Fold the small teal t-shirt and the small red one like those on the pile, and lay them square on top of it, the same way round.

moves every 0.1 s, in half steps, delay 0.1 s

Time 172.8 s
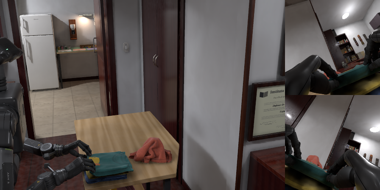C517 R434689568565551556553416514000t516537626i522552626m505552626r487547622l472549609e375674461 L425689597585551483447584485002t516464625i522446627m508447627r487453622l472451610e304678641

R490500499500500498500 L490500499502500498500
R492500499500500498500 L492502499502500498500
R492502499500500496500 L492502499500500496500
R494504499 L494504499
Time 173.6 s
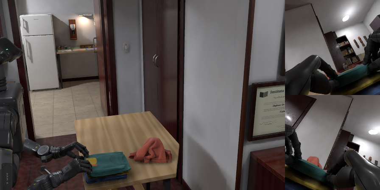C517 R430691568566549557551415514000t516537626i522552626m505552626r487547622l472549609e373674461 L422691597586549484449585486002t517464625i522446627m508447627r487453622l472451610e304677644

L500506500
L500502500
hold
hold
R500498500 L500498500
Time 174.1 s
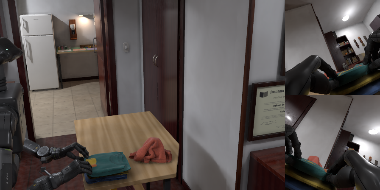C517 R430692568566549557551415514000t516537626i522552626m505552626r487547622l472549609e373675461 L422692597586549484449585486002t517464625i522446627m508447627r487453622l472451610e304677644

R496496500 L496496500
R494494499 L494494499
R494494499e502498496 L494496499
R494498499e502498498 L494498501
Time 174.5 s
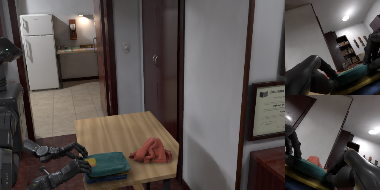C517 R429691567566549557551415514000t516537626i522552626m505552626r487547622l472549609e373674460 L421691597586549484449585486002t517464625i522446627m508447627r487453622l472451610e303676644

R496500500 L494498501
R494502501 L496500500
R494502501 L496502500
R494504499 L494504499
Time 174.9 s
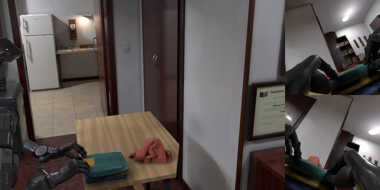C517 R427691567566549557551415514000t516537626i522552626m505552626r487547622l472549609e373674460 L419691597586549484449585486002t517464625i522446627m508447627r487453622l472451610e302676645

R494504499 L494504499
hold
hold
hold
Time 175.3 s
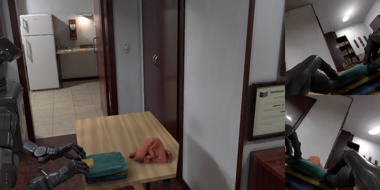C517 R427692567566549557551415514000t516537626i522552626m505552626r487547622l472549609e372674460 L418692596586549484449585486002t517464625i522446627m508447627r487453622l472451610e302676645

Lm497516492
Rt504536482i497481491m500492495r500504500l499503501 Lt503465482i497519491m497511493r500496500l499496500
R502498500t501513494i499498498m499504498r500511500l499512501 L502498502t500487494i499502498m497499497r499487500l498486501
Rt499492499i499513500m499514499r499518500l500520501 Lt499507499i499487500m498488499r499482501l499480500
Rt499486499i499515499m499513499r500513500l500515500 Lt499512500i499487499m499487499r500482501l501485500
Rt499484500i499515498m500513500r501509499l501506499 Lt499514500i498486498m499487499r501489499l501493499
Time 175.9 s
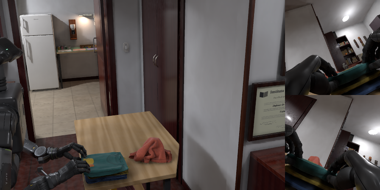C517 R427691567566549557551415514016t515532624i521563626m504564625r487563622l471567610e372674460 L418691597586549484449585486017t516468624i522437626m505436626r487436623l471433610e302675645

Rt500491500i499508499m500506500r501506500l501505499 Lt499509500i499493499m499494499l501496499
Rt500498500i500502500m500502500l501504499 Lt500502500i499498500m500498500
Ri500499500m500499500r500503500
Ri500498500 L502498500i500501500
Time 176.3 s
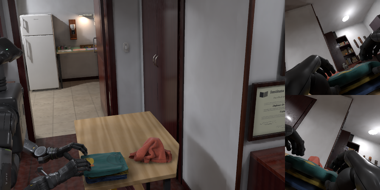C517 R427691567566549557551415514030t515524624i521570625m504569625r488569622l472571609e372674460 L418691597586549484449585486030t515476625i521431625m504430625r488431621l472429609e302675645

R502498500 Lm500501500
hold
R502496502 L502498500
L502496500
hold
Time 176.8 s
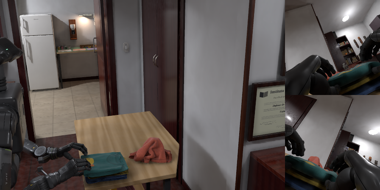C517 R427691567566549557551415514030t515524624i521569625m504569625r488570621l472571609e372674460 L418691596586549484449585486030t515476625i521431625m504431625r488431621l472429609e301676645

R502498500 L500498500
R500496500 L500498500
R496496498 L498496500
R494496497 L494496499
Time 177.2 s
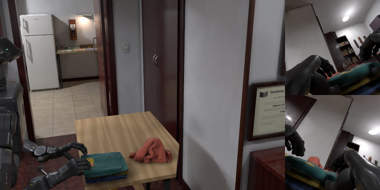C517 R426690567566549557551415514030t515524624i521569625m504569625r488570621l472571609e372674460 L418690596586549484449585486030t515476625i521431625m504431625r488431621l472429609e301675645

R490496499 L490496499
R486496498 L488496497
R484496496 L486496496
R484496496 L484496496
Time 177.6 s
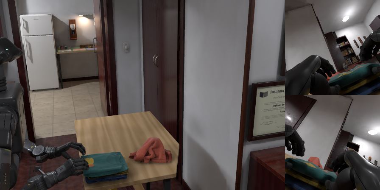C517 R423690566566549557551415514030t515524624i521569625m504569625r488570621l472571609e371673459 L415690596586549484449585486030t515476625i521431625m504431625r488431621l472429609e299674645

R484492496 L486492496
R488488497500500502500 L488488497500500502500
R494478499499500508500 L496478500499500508500
R502472500496502516500 L502472502496500516500
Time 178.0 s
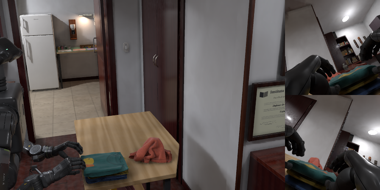C517 R420687566565551556553416514030t515524624i521569625m504569625r488570621l472571609e369672457 L413687595585551484447584486030t515476625i521431625m504431625r488431621l472429609e296673645

R512466503493502521500 L514466504495498522500
R522464505493500523500 L521462507495498524500e499510476
R533466508493500525500 L531464510493498525500e544514521
R543472509490502529500 L543472511494498530500
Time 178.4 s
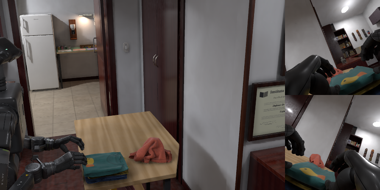C517 R424681566556563553566427517030t515524624i521569625m504569625r488570621l472571609e370673458 L416680596576563482435574482030t515475625i521431625m504431625r488431621l472429609e297675642

R551478514488504531500 L551480512496498534500
R555482515488502533500e574512537 L553484512496500536500
R555484515488502533500e584506540 L553486512496500536500
R553482512488502533500 L553484512496498536500
